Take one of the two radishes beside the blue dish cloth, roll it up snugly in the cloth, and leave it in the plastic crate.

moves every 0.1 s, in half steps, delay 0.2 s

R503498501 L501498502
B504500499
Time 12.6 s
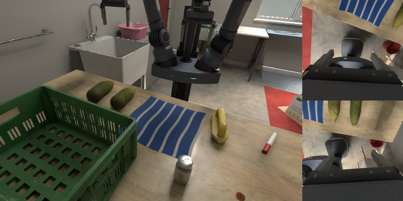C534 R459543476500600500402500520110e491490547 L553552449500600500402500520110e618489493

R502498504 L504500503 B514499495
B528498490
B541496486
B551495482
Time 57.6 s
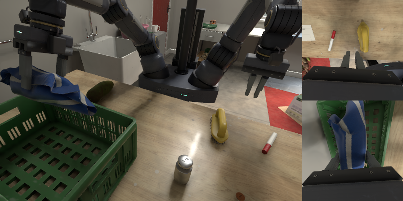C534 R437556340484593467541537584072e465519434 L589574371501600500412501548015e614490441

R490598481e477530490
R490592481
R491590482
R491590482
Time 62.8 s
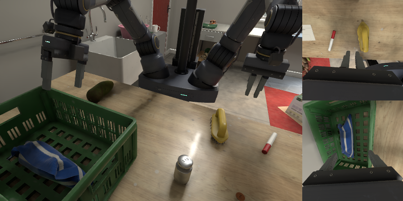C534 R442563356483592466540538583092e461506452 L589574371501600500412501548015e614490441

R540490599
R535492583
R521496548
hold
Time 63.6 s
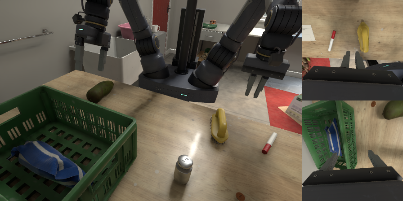C534 R452562380484593466541537583092e465494477 L589574370501600500412501548015e614490440

hold
R502498504
hold
hold
hold
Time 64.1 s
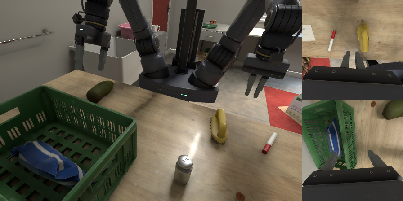C534 R452561380484593466541537583092e465494477 L589574371501600500412501548015e614490441

hold
hold
hold
hold
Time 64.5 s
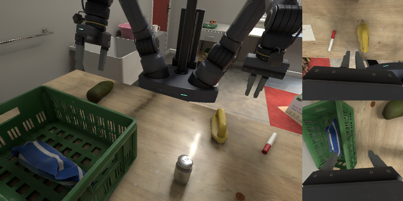C534 R452561380484593466541537583092e465494478 L589574371501600500412501548015e614490441

hold
hold
hold
hold
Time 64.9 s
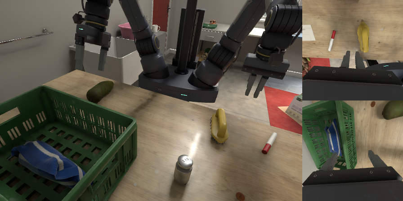C534 R452561380484593466541537583092e465494478 L589574371501600500412501548015e614490441

done
